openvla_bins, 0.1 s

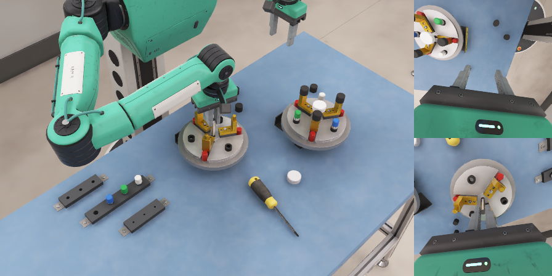R 17 -49 1345, -2 62 78, -90 33 -28, 11. L 214 -292 1422, 0 67 74, -66 -56 50, 56. Base. Camera 1116, 0 -66 -75

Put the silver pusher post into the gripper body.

128 129 129 128 128 128 0 128 128 128 128 128 128 131 128 128 128
